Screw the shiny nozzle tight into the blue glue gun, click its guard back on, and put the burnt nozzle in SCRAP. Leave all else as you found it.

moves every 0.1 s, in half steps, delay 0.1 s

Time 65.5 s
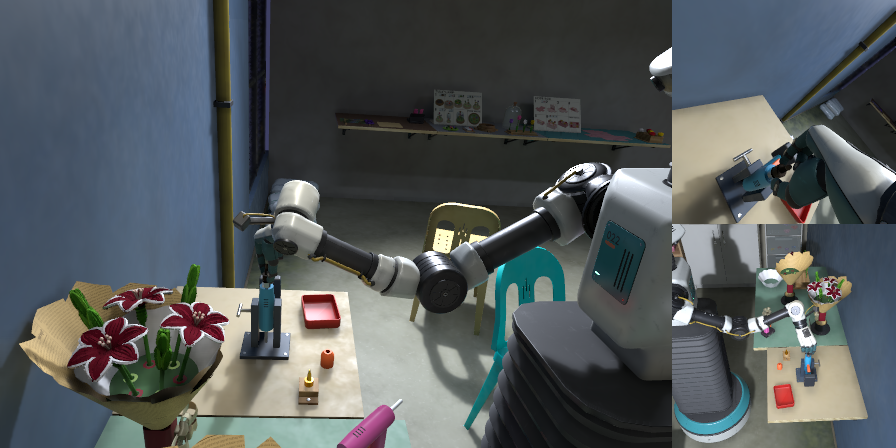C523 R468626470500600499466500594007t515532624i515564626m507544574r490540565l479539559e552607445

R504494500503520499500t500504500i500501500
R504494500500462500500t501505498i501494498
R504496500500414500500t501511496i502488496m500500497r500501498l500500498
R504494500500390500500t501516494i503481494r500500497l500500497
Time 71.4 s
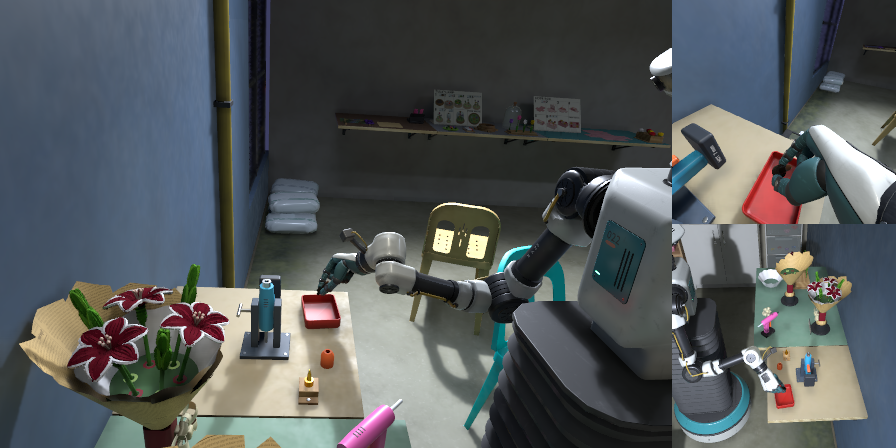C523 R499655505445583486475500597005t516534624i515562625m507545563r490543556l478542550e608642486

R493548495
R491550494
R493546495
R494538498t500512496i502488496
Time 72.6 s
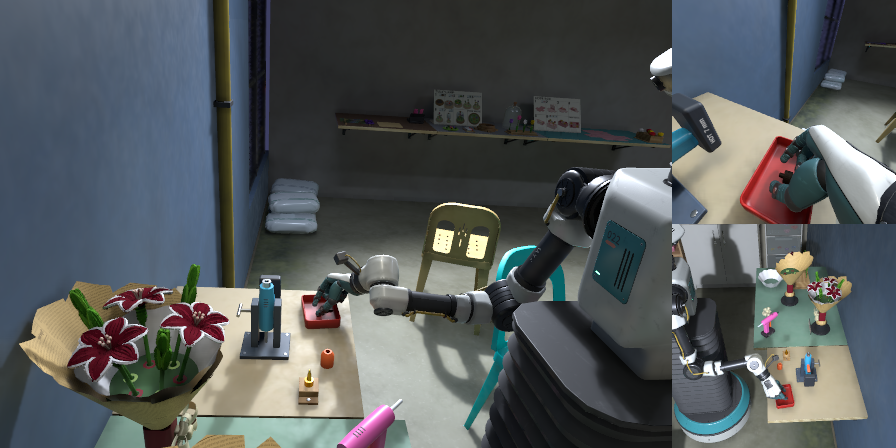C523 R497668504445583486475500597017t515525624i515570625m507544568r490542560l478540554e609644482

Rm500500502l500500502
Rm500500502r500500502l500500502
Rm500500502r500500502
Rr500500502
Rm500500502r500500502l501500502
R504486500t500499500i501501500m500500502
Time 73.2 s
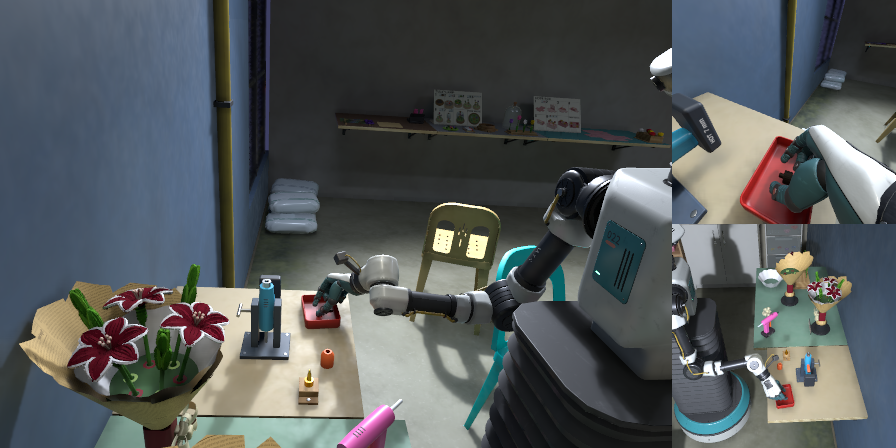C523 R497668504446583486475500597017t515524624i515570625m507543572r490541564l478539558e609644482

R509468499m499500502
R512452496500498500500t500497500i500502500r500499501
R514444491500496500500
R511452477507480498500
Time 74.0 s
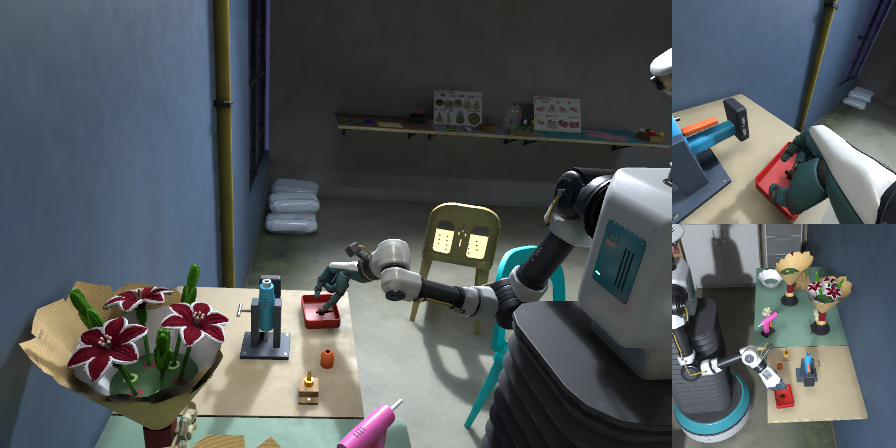C523 R499657492455587479442490581021t515521624i515572625m506543574r490540566l479539559e612644482

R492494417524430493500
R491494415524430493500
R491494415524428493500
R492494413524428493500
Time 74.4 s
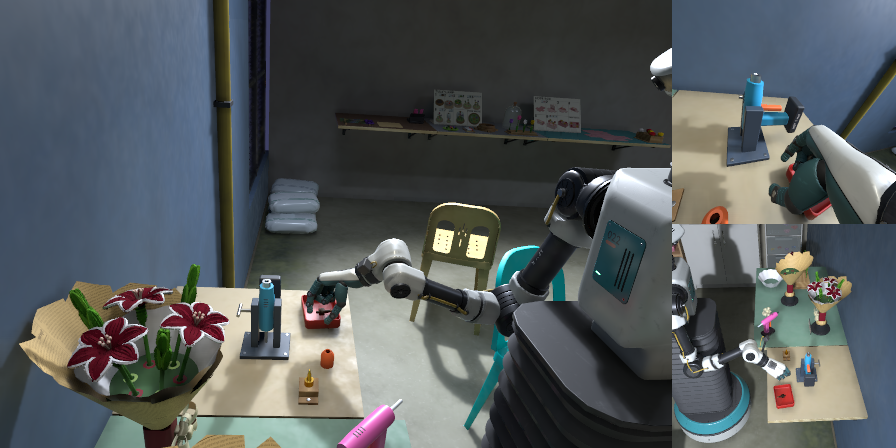C523 R498656476471593476412484544021t515521624i515572625m506543574r490540566l479539559e609645476

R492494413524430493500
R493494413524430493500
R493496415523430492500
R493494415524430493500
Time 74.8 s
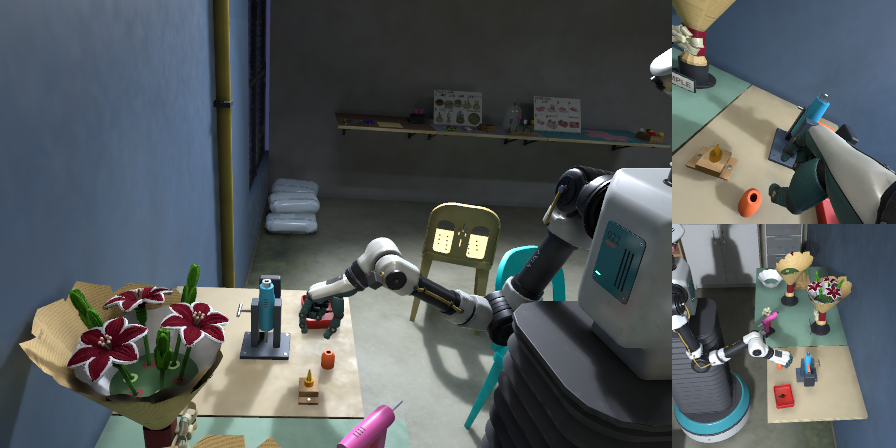C523 R497656460486597481401485496021t515521624i515572625m506543574r490540566l479539559e600645468

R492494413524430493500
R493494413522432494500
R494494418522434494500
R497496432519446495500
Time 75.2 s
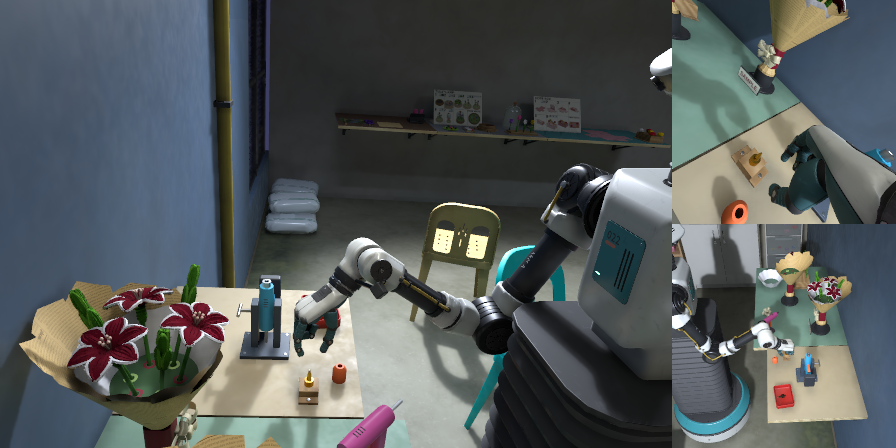C523 R495656444497600493413494450021t515521624i515572625m506543574r490540566l479539559e588641455

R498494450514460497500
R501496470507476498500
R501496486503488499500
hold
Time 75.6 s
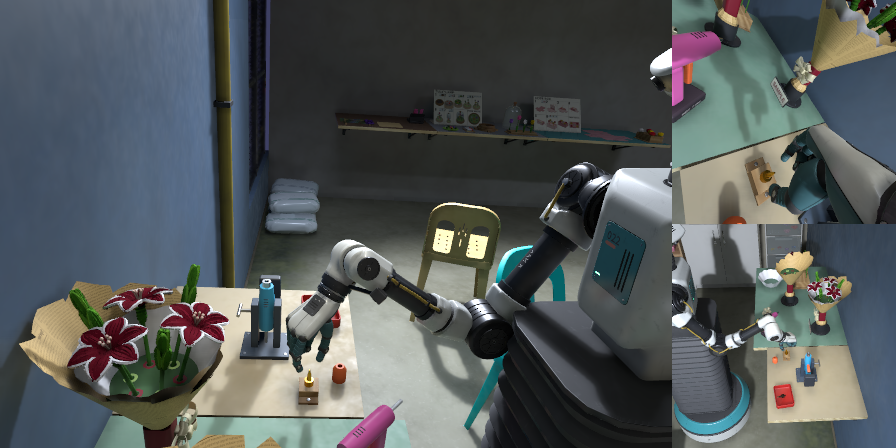C523 R495656437500600500425500434021t515521624i515572625m506543574r490540566l479539559e583638449

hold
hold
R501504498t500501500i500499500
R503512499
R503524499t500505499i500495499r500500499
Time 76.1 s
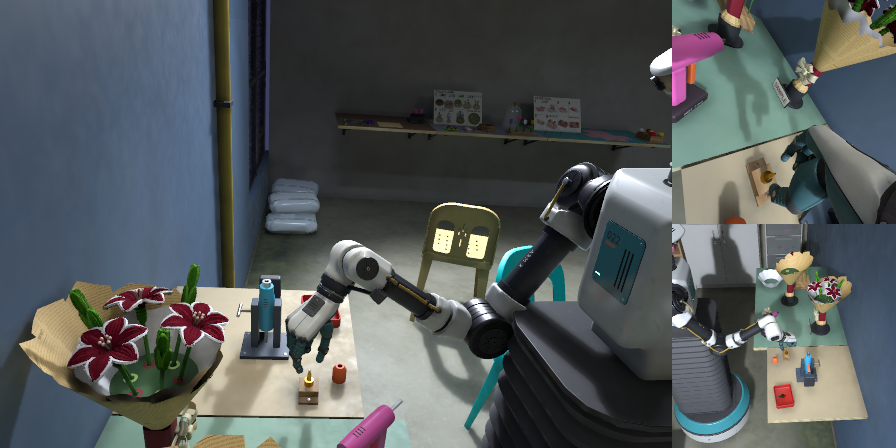C523 R495657437500600500425500434020t515522624i515572625m506543574r490540566l479539559e584638449

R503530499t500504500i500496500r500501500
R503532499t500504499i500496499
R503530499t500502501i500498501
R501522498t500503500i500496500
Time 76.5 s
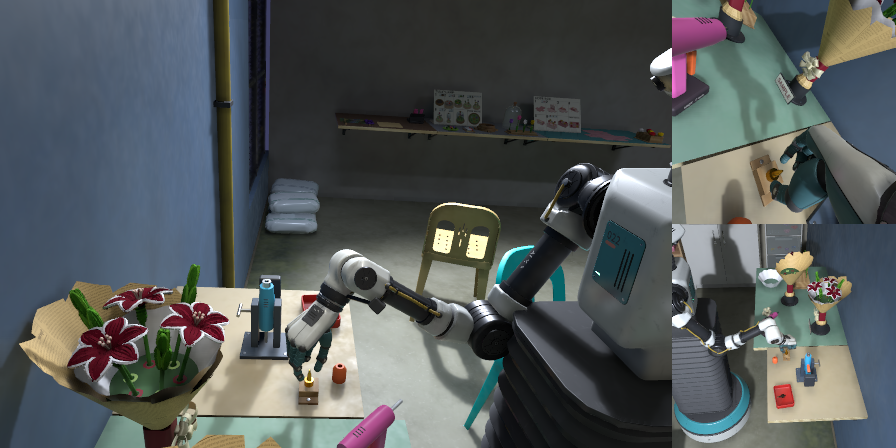C523 R495663437500600500425500434014t515526624i515567625m506543574r490541566l479539559e586639450

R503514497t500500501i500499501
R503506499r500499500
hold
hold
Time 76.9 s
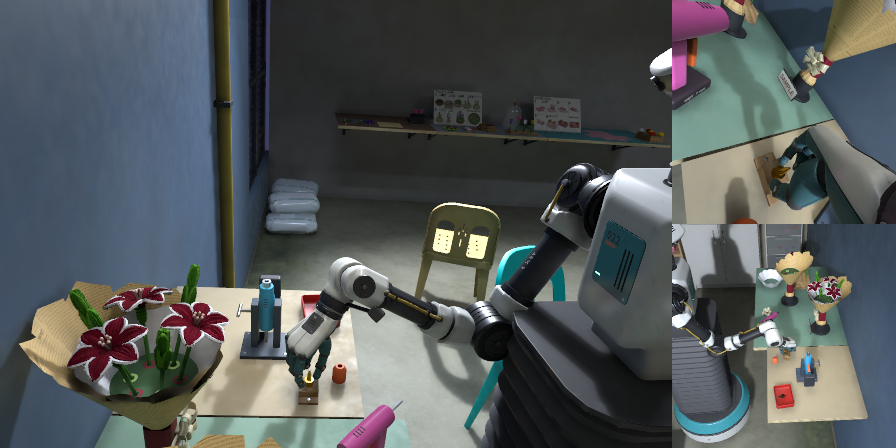C523 R495666437500600500425500434013t515527625i516567626m506543574r490540566l479539559e587640450

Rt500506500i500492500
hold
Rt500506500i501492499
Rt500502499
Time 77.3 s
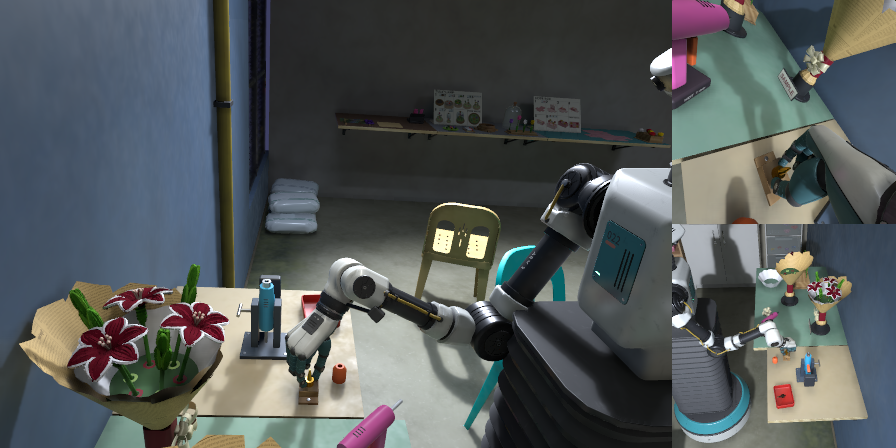C523 R495666437500600500425500434007t515530625i516561627m506543574r490540566l479539559e587640450

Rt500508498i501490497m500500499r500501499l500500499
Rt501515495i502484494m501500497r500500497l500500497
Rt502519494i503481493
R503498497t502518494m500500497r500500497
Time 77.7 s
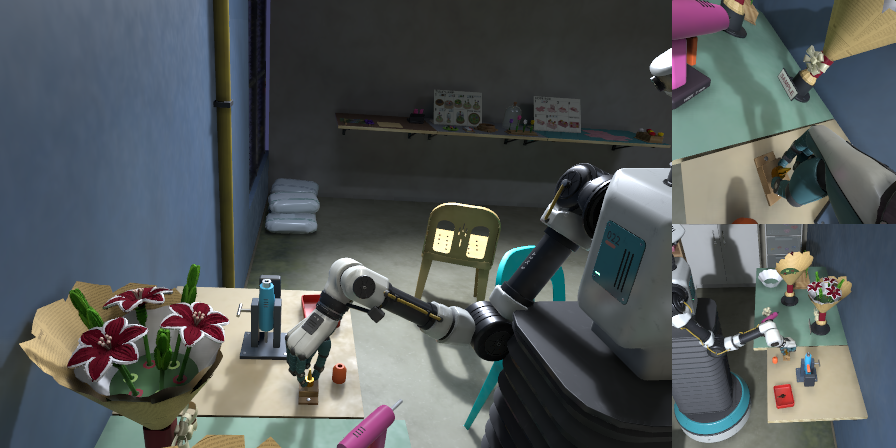C523 R495666437500600500425500434005t515531624i516560626m507543572r490540564l479540557e587640450

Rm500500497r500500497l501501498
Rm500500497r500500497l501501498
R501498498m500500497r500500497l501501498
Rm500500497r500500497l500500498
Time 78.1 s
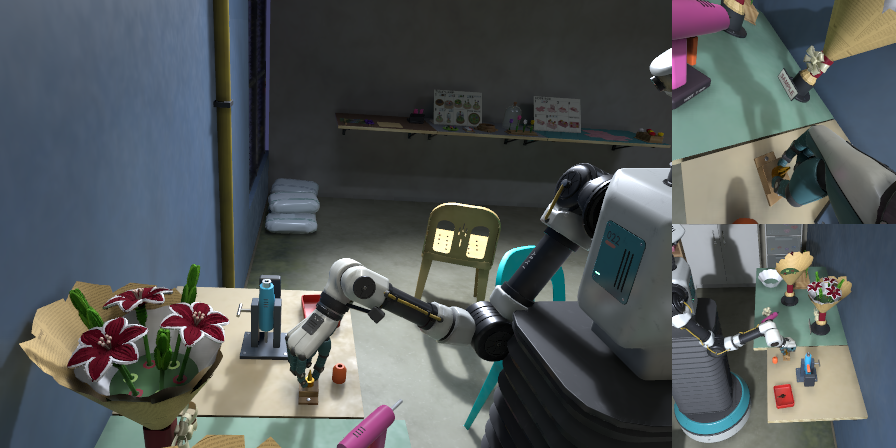C523 R495666437500600500425500434005t515532624i517560626m507544568r490540560l479540555e587640450

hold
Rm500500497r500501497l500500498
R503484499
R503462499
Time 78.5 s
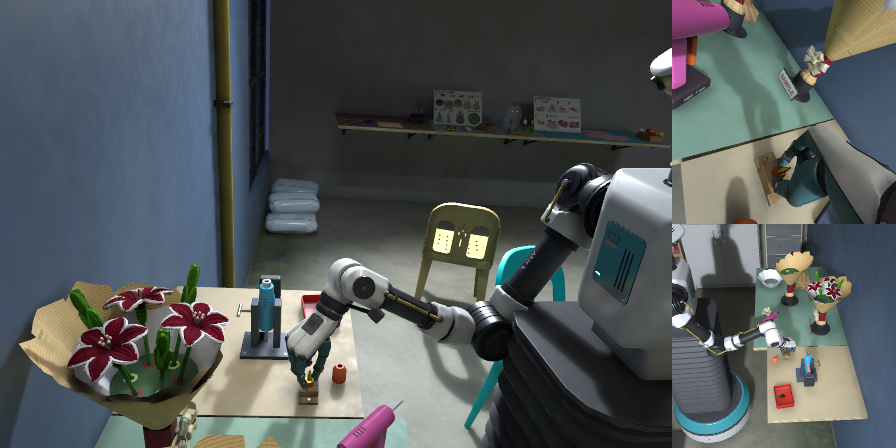C523 R495666437500600500425500434005t515532624i517560626m507544565r490541557l479541552e586640450

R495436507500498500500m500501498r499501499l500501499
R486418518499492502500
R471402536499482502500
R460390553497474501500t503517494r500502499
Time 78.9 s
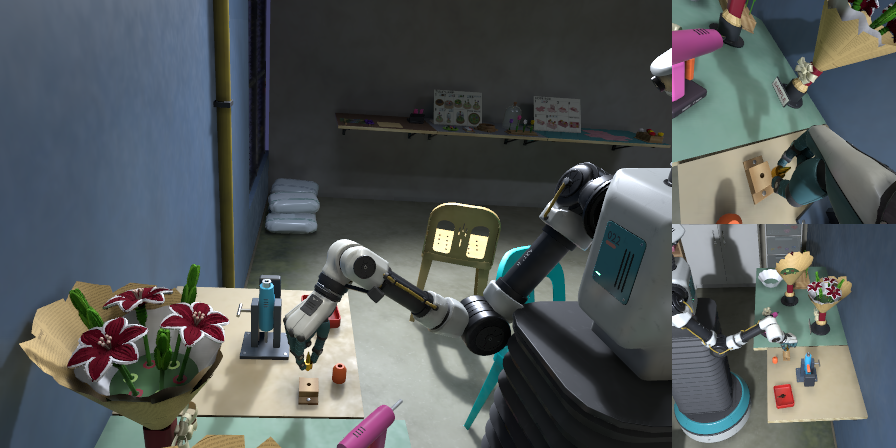C523 R492651440499600499429499430005t515532624i517560626m507545563r490541556l478542551e579636454

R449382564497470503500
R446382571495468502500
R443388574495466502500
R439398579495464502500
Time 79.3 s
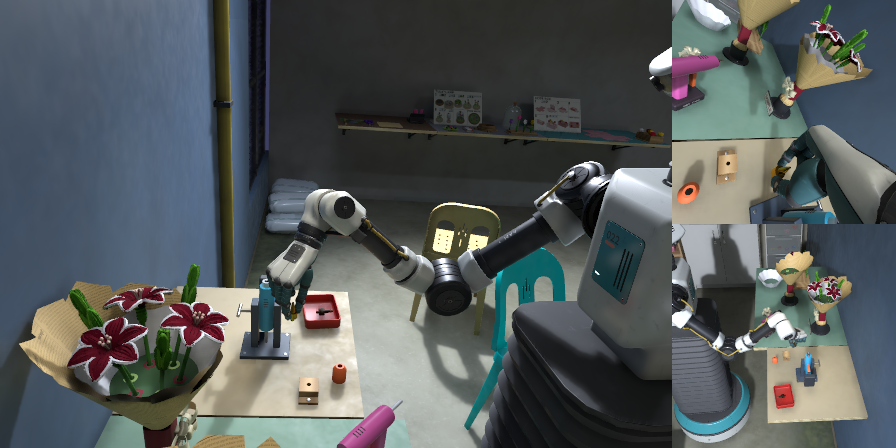C523 R481630454499600496446496416005t516532624i517560626m507545563r490543556l478542551e561620470

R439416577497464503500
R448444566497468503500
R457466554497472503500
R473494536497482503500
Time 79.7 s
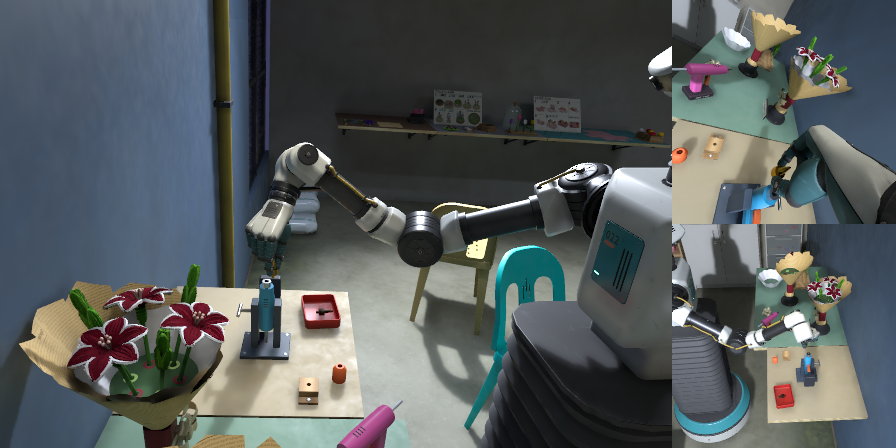C523 R470618468498600493466493406005t516532624i517560626m507545563r490543556l478542551e549597477

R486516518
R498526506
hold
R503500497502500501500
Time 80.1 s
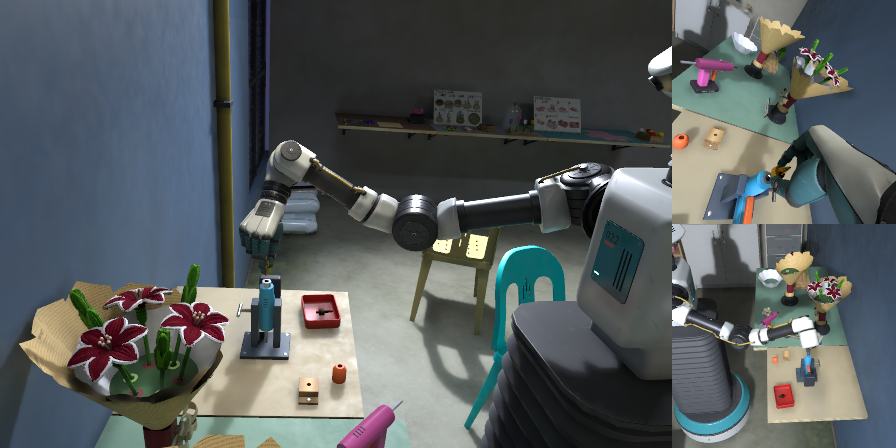C523 R468621470498600492470492405005t516532624i517560626m507545563r490543556l478542551e547593477

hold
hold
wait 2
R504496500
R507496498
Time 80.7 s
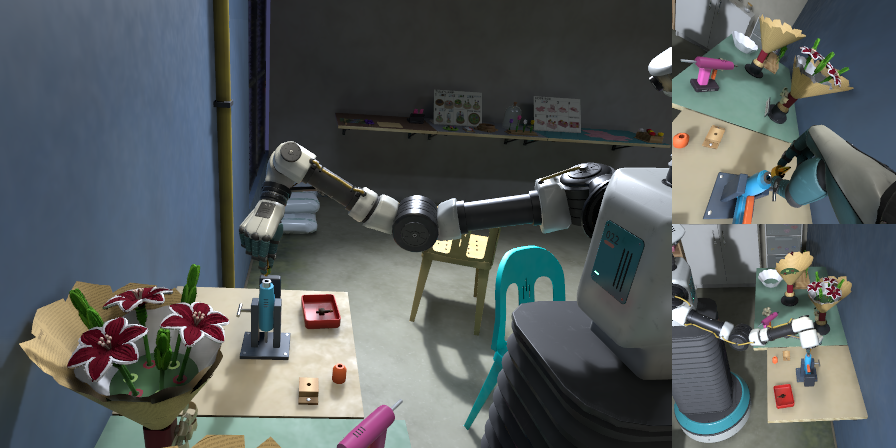C523 R468621470497600493470492405005t516532624i517560626m507545563r490543556l478542551e547594477

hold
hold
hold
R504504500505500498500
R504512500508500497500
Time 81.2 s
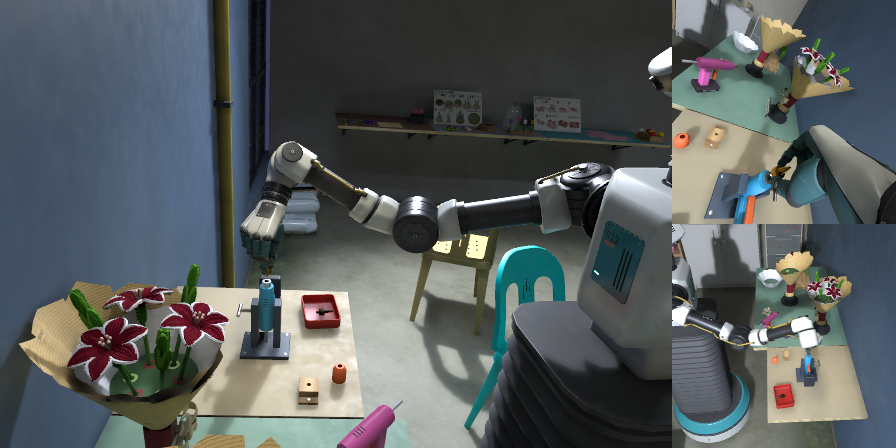C523 R468621470498600493470493405005t516532624i517560626m507545563r490543556l478542551e547594477

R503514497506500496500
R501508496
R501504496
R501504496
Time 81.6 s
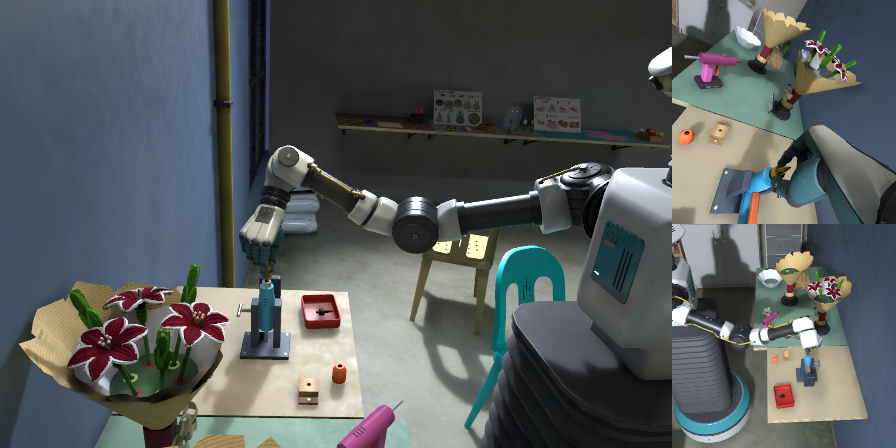C523 R468624471500600496469496405005t516532624i517560626m507545563r490543556l478542551e547594476

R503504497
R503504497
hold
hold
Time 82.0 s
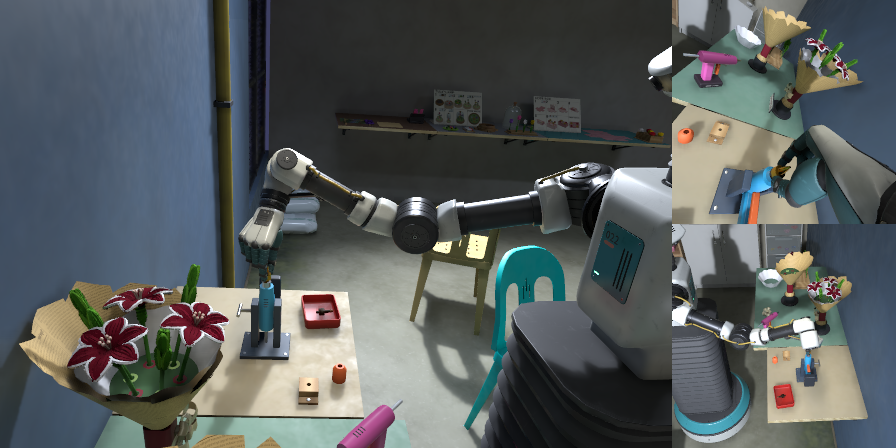C523 R468625470500600496470496405005t516532624i517560626m507545563r490543556l478542551e547594476

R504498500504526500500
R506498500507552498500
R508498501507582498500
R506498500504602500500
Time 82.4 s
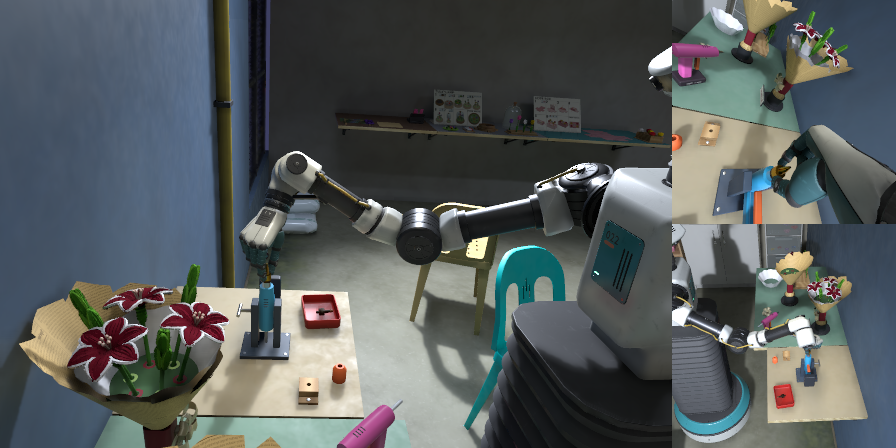C523 R468625470500600500443500418005t515532624i517560626m507545563r490543556l478542551e552605476

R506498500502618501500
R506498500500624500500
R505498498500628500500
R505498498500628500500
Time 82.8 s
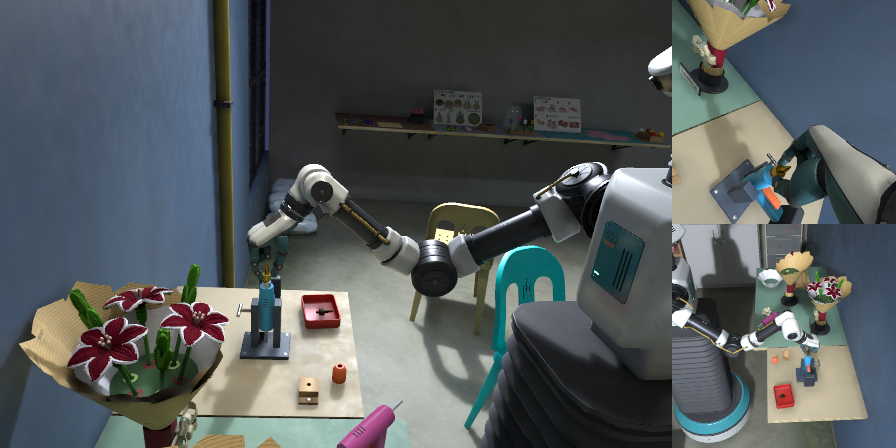C523 R468625471500600500401500484005t516533624i517561626m507545563r490543556l478542551e559618466

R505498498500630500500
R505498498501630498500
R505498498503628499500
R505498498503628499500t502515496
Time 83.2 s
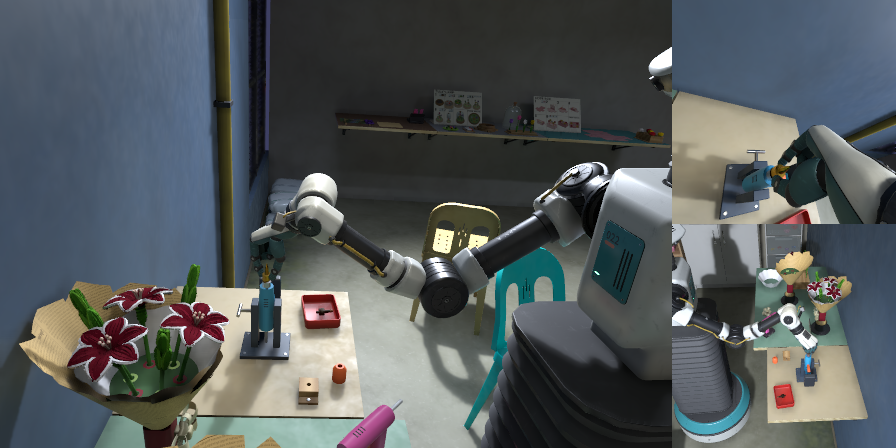C523 R468626471500600499424501565005t516532624i517561626m507545563r490543556l478542551e557616450

R503498497503614499500t501507498i501491497
R503498497503590499500t499500500i500501500
R505496498503538499500t500498500i500503500
R505494498500478500500t500496500i500504500
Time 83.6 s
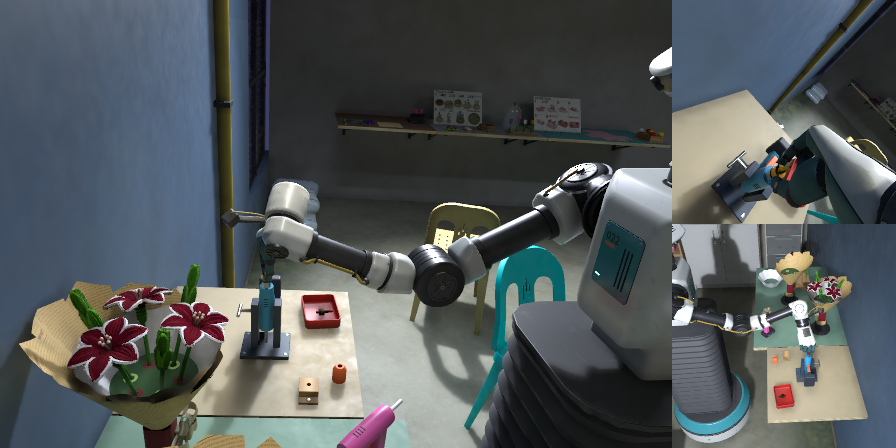C523 R468626470500600500473500596008t516531624i517563626m507545563r490543556l478542551e551605444

R504496500500426500500i499503500
R502494501500394500500t500499500i500502500
R503494499500380500500i500503500m500499503r500498502l500499502
R502494501500376500500t499500500i499501499m500499507r500499504l501497503
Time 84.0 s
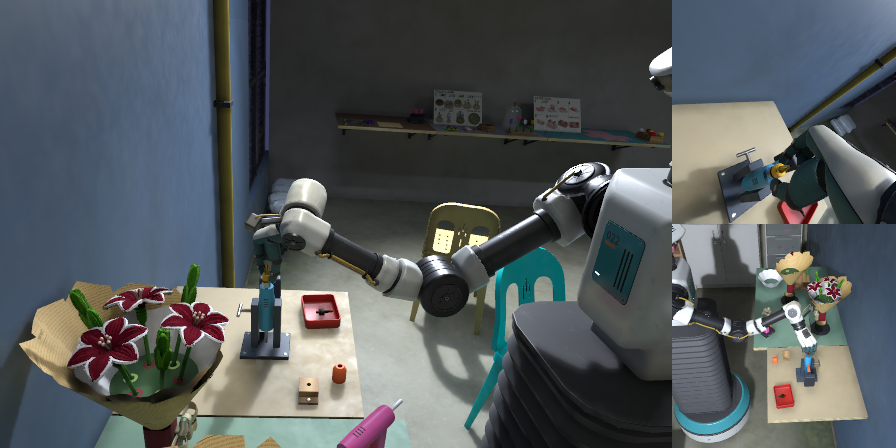C523 R469625471500600500422501563012t516528624i516566626m507544563r490543556l478541552e557616450

R501496498500372500500m500499508r500497505l501498505
R501496498499372502500m500500506r500499506l500499503
R501496498499372502500m500500502r500500504l500500502
R503496499499372502500i500499500m500500502r500500504l500500502
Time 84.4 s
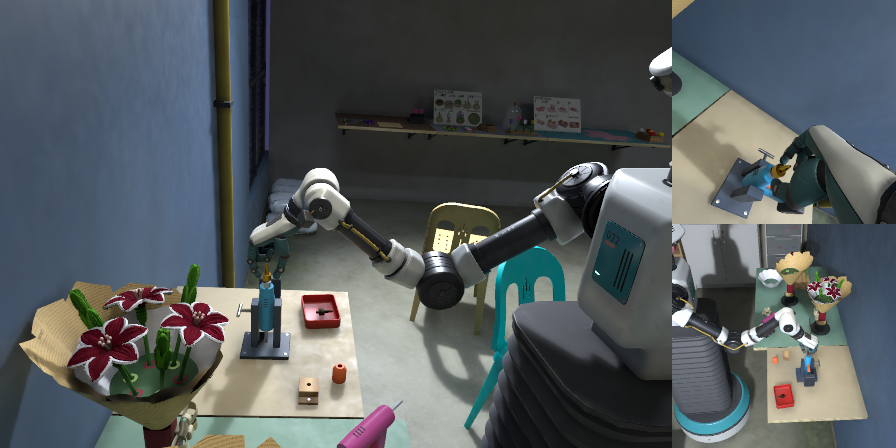C523 R469626471500600501402501482012t515528624i515567625m507543571r490540563l478539556e559618467

R503494499498376499500m500500502r500500502
R503494499498380499500r500500502l501500502
R503492497498392499500t500504500i500495500m500500502l501500502
R503494497497412501500r500500501
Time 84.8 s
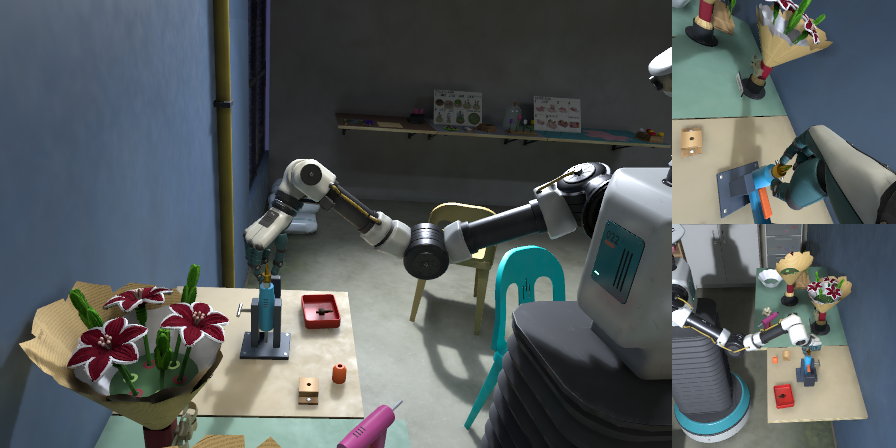C523 R468626471500600501445501417010t515529624i515565625m507543573r490540565l479539559e552604476

Rt500504500i500495500l500500501
R504496500500510500500t500504500i500500499
R504496500500562500500t500502499i501496499
R504496500500600500500t501508498i502489497m500500498r500500498l500500498
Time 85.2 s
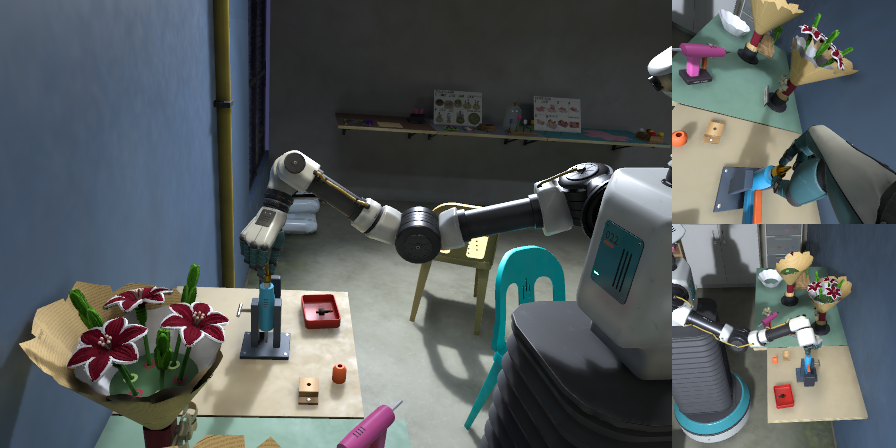C523 R468625471500600500447500415006t515532624i515564625m507543574r490540566l479539559e551604476

R503496499500616500500t501513496i502482495m500500497r500500497
R503496499500624500500t502514495i503481493m500500497l501500497
R503496499500626500500t501514495i503481493m500500497r500500497l501501497
R503496499502628501500m500500497r500500497
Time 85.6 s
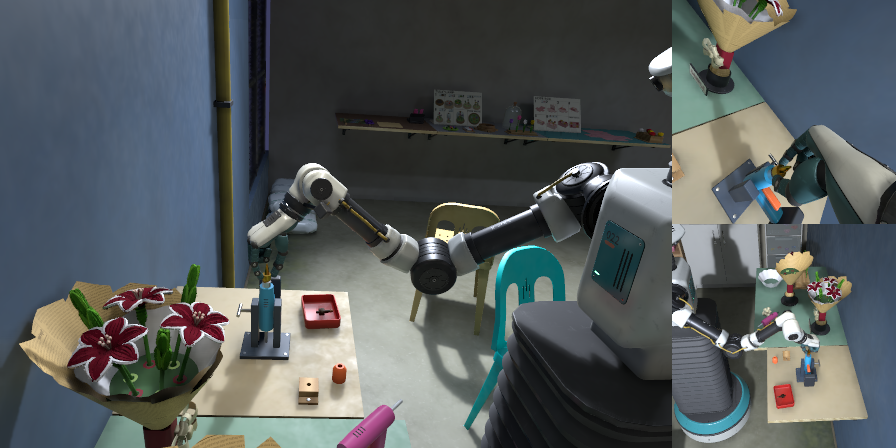C523 R468625470500600499402500480004t515533624i516562625m507543571r490540563l479539556e559618467

R504496500502628501500i502482494m500500497r500500497l501501498
R504496500503630499500m500500497r500500497l500500498
R504496500503628499500
R504496500503628499500m500500497r500501497l500500498
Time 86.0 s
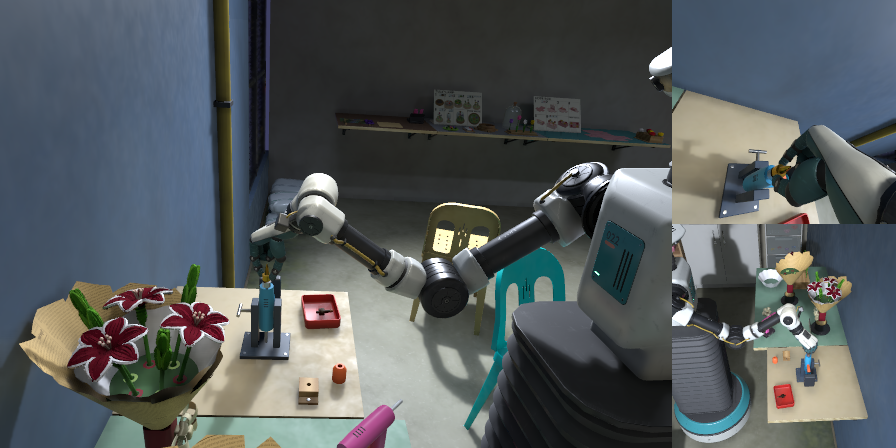C523 R468626470500600499421500561004t516533624i515562625m507543567r490540559l479540554e558616450

R504496500503620499500t501509498i502489497m500500499r500500499
R504496500503598499500t500502500i500498500m500500501r500500501l500500501
R504496500503556499500t500499500i500502500
R504496500500496500500t499497500i499504500
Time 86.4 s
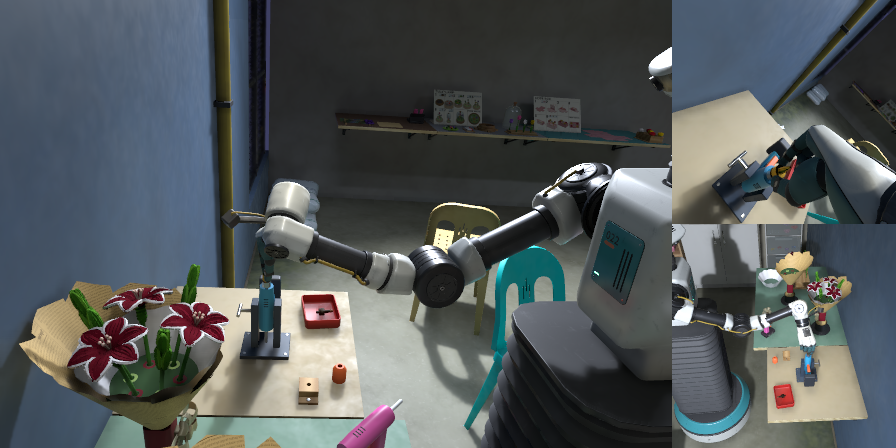C523 R468625470500600500474500597006t516532624i515563626m507543567r490540559l479540554e551605444

R504496500498440499500
R504498501498402499500
R503496499500380500500m500500502r500500502l501500501
R501496498502374501500l500499503
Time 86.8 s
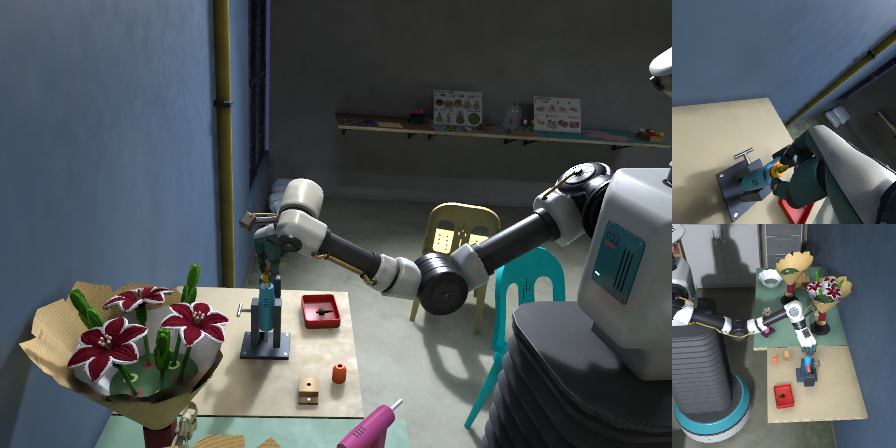C523 R469626471501600499427501569010t516529624i515566626m507543568r490540560l479540554e557615449

R501494498501372503500t499499500m499501504l500499504
R501496498499372502500r500500502l500500504
R503496499500370500500m499500502l500500502
R503496497500370500500t500499500m500500502r500500502l500500502
